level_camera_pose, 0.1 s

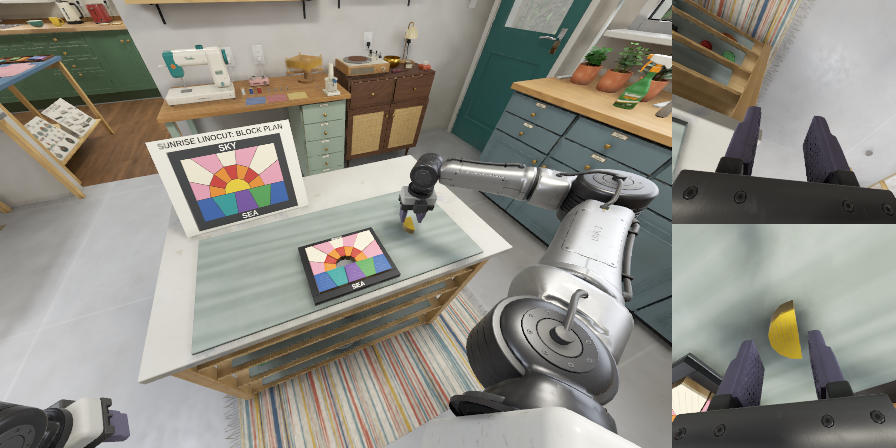R 243 518 509, 0 100 0, 100 0 -2, 44. L -378 501 -14, -1 100 0, -77 -1 -64, 42. Base. Head -60 47. Camera 1322, 0 74 68, 100 0 0
R561629377500600500600500498044 L406625247499600500423499436042 B500500500 E500500

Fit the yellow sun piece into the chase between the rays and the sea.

R561633377500600500600500498044 E501500
